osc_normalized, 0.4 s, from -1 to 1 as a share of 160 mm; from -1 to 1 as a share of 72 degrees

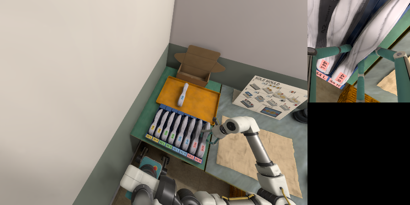R 475 -288 84, -15 11 -98, 4 -99 -11, 22, tips 0 -25 198, 8 11 196, -8 11 196. Base. Camera 226 16 904, 40 19 -90, 41 -91 -1

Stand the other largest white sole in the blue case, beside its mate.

[0.001, -0.002, -0.016, 0.000, 0.000, 0.000, 0.92, 0.000, 0.000, 0.000, 0.000, 0.000, 0.000, 0.000, 0.000, 0.000, 0.000, 0.000, 0.000]
